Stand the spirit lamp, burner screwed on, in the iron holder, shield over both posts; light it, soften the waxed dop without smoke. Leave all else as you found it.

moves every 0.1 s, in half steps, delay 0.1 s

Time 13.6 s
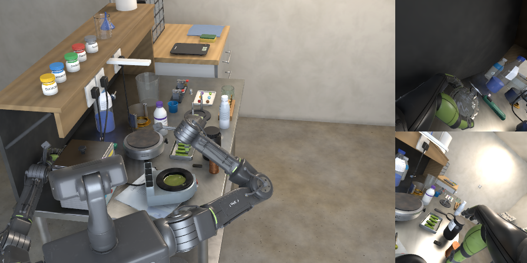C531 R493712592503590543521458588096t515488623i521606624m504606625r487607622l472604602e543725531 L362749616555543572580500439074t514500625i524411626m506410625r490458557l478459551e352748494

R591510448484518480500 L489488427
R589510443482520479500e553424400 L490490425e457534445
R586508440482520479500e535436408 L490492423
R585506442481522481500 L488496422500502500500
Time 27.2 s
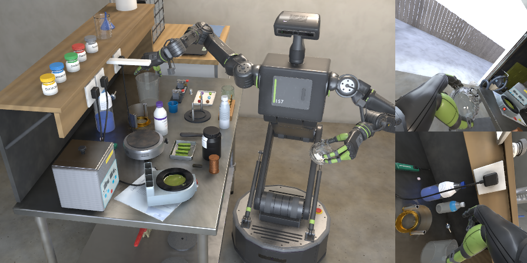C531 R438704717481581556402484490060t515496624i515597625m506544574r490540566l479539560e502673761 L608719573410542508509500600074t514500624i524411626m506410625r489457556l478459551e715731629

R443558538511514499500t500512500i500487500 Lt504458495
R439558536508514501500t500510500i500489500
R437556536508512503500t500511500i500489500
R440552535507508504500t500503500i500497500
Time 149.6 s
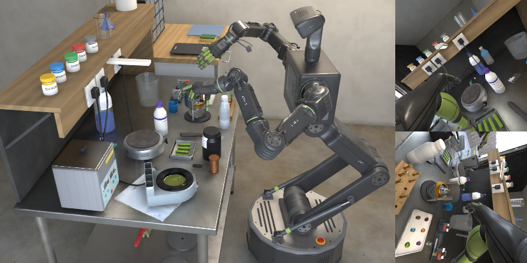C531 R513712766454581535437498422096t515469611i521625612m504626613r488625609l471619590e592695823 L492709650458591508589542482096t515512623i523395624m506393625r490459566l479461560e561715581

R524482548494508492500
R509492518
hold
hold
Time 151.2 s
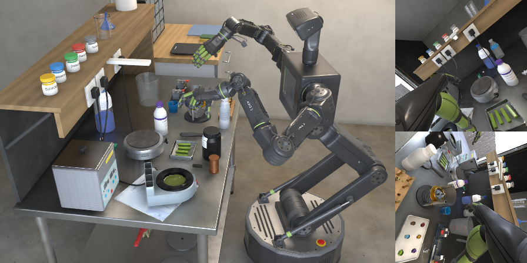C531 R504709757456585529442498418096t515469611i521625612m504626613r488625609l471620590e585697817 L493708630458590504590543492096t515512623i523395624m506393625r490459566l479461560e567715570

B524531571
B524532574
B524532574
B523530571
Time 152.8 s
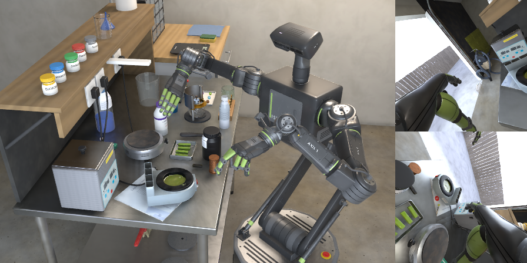C531 R465709640447585500497498400096t515469611i521625612m504626613r488625609l471620589e500697736 L526708528463591480580542543096t515512623i523395624m506393625r490459566l479461560e620715519

B538516574
B538516575
B537516572
B534514565
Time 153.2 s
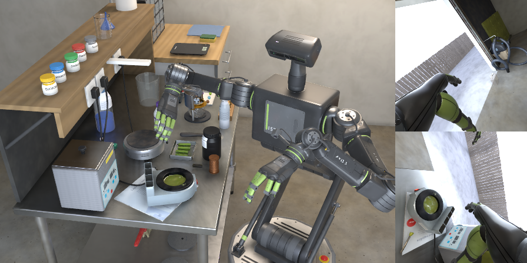C531 R461709595449585489519499402096t515469611i521625612m504626613r488625609l471620589e476697696 L545709498468591473569542559096t515512623i523395624m506393625r490459566l479461560e639715511

B530512557
B524509546
B517506532
B509503517
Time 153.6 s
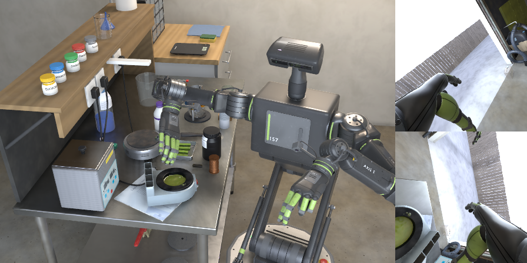C531 R465709561451585481534499406096t515469611i521625612m504626613r488625609l471620589e463697662 L563709480473591468559542569096t515512623i523395624m506393625r490459566l479461560e655715507

hold
hold
hold
hold
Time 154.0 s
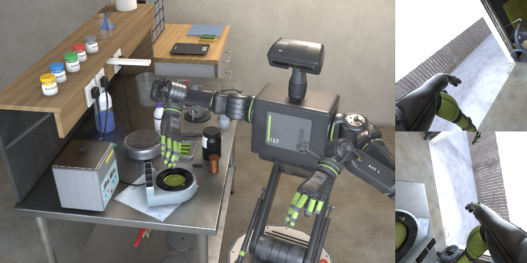C531 R466709559451585480535498406096t515469611i521625612m504626613r488625609l471620589e461697656 L566708479473591467557542570096t515512623i523395624m506393625r490459566l479461560e658715506

hold
hold
hold
hold
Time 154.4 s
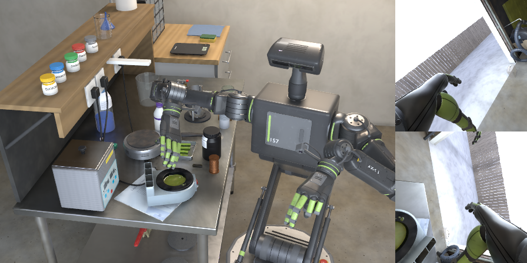C531 R466709558451585480535499407096t515469611i521625612m504626613r488625609l471620589e461697655 L565708478473591467557542570096t515512623i523395624m506393625r490459566l479461560e658715506

hold
hold
hold
hold
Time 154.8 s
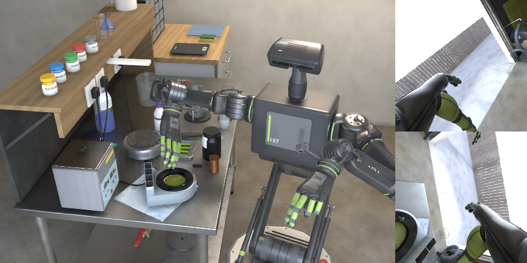C531 R466709558451585480535499407096t515469611i521625612m504626613r488625609l471620589e461697655 L565708478473591467557542570096t515512623i523395624m506393625r490459566l479461560e658715506

hold
hold
hold
hold
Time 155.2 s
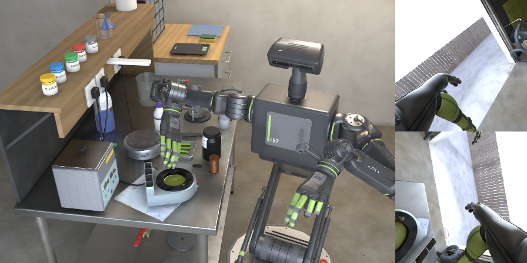C531 R466709558451585480535499407096t515469611i521625612m504626613r488625609l471620589e461697655 L565708478473591467557542570096t515512623i523395624m506393625r490459566l479461560e658715506

hold
hold
hold
hold
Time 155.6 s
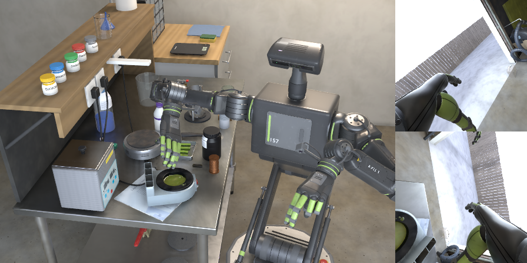C531 R466709558451585480535499407096t515469611i521625612m504626613r488625609l471620589e461697655 L565708478473591467557542570096t515512623i523395624m506393625r490459566l479461560e658715506

hold
hold
hold
hold
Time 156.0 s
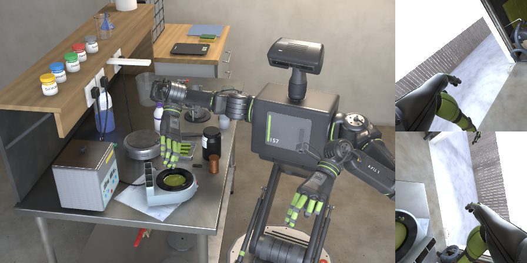C531 R466709559451585480535499407096t515469611i521625612m504626613r488625609l471620589e461697655 L565708478473591467557542570096t515512623i523395624m506393625r490459566l479461560e658715506

hold
hold
hold
hold
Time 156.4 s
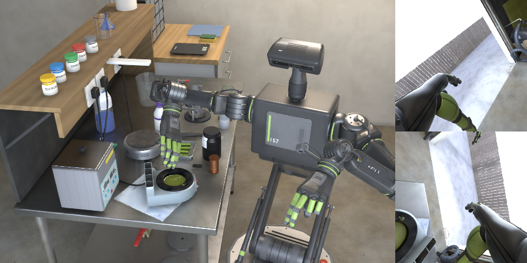C531 R466709559451585480535499407096t515469611i521625612m504626613r488625609l471620589e461697655 L565708478473591467557542570096t515512623i523395624m506393625r490459566l479461560e658715506

Rt500501502i501498502m500499501r500499501
Rt502506505i501492506m500495504r499485505l500496504
Rt502512508i502486510m501488508r500439500l502464517
Rt500516509i502485510m502484510r502424475l506430503
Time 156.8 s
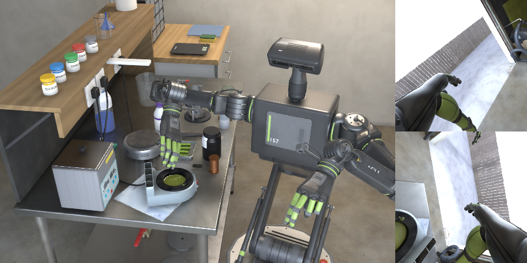C531 R466709558451585480535499407096t516475616i522618618m505620617r487598615l471609599e461697655 L565708478473591467557542570096t515512623i523395624m506393625r490459566l479461560e658715506

Rt501513507i501488506m502486508r503442452l508429469
Rl505461455
Rt499503501r501495482
hold
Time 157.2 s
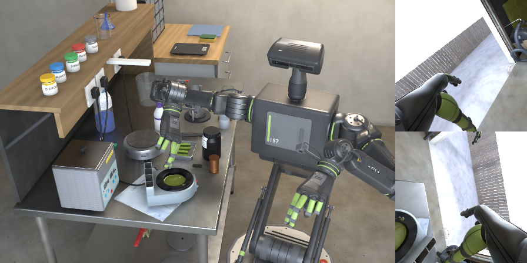C531 R466709559451585480535499407096t517487623i523602625m507606625r490541569l478539566e461697655 L565708478473591467557542570096t515512623i523395624m506393625r490459566l479461560e658715506

Rr500500498l500501497
Rl501500498
Rr500500499
hold
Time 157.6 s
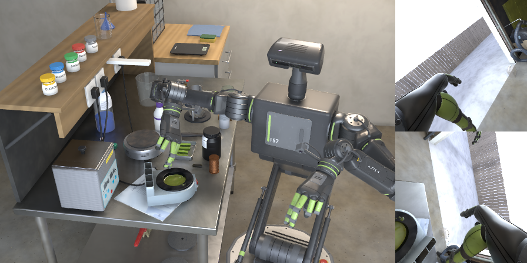C531 R466709559451585480535499407096t515488623i523601626m507606625r490540566l479539560e461697655 L565708478473591467557542570096t515512623i523395624m506393625r490459566l479461560e658715506

hold
hold
hold
hold
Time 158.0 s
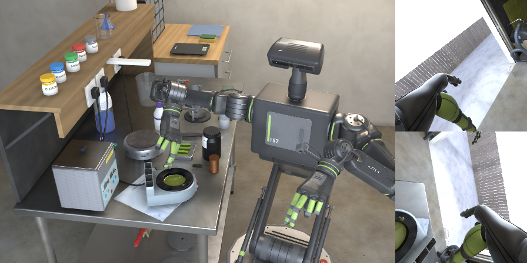C531 R466709559451585480535499407096t515488623i523601626m507606625r490540566l479539560e461697655 L565708478473591467557542570096t515512623i523395624m506393625r490459566l479461560e658715506

hold
hold
R498500506t500502501i501502500m500499500
R480510535500502500500t500517502i501491500m500488500
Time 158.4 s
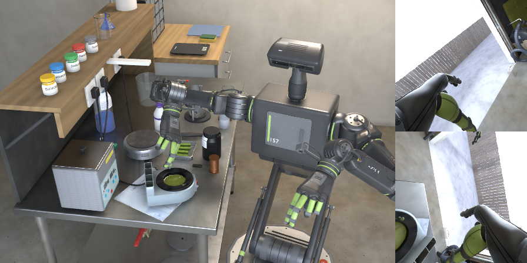C531 R466709559451585480535499407096t515488623i523602626m507606625r490540566l479539560e461697656 L565708478473591467557542570096t515512623i523395624m506393625r490459566l479461560e658715506

R459520566501504498500t500516501
R449526582498506499500t500511500i500490499m500488500
R449528582500506500500t500504500i500491499m500488500
R448530579501508503500i500489500m500488500
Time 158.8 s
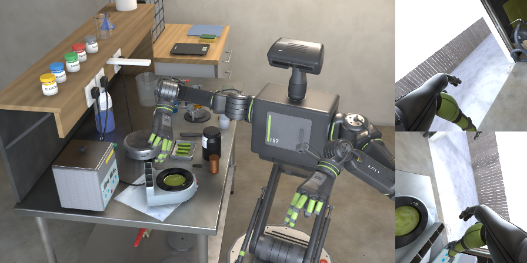C531 R456715574451585482532498405069t515505626i524588625m507590625r490540566l479539560e469702673 L565708478473591467557542570096t515512623i523395624m506393625r490459566l479461560e658715506

R447530577503510505500t500502498i500487500m500488500e551526568
R448532578504510508500t500508499i500495500m500489500
R451532576505510510500t500511500i500495500m500495500
R452530579507512511500t500512500i500497500m500497500
